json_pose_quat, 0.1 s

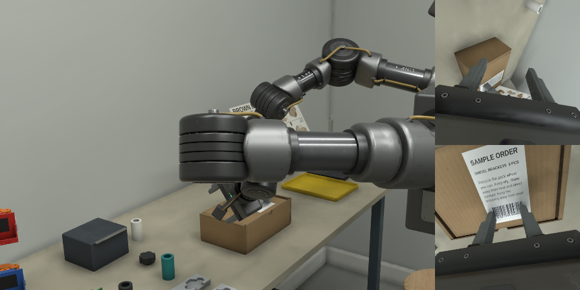R 554 22 93, 0 0 -100, -2 -100 0, 44. L 540 220 156, 74 -37 -57, 61 -2 79, 70. Base. Camera -123 1111 607, 58 -77 -27, -80 -60 -3
{"right": {"position": [0.554, 0.022, 0.093], "rotation": [0.001, 1.000, -0.010, 0.001], "gripper": 0.044}, "left": {"position": [0.540, 0.220, 0.156], "rotation": [0.423, 0.687, 0.560, 0.191], "gripper": 0.070}, "base": [0.000, 0.000, 0.000]}

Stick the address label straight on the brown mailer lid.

{"right": {"position": [0.555, 0.019, 0.118], "rotation": [0.001, 1.000, -0.010, 0.000]}, "left": {"rotation": [0.424, 0.687, 0.558, 0.191]}}
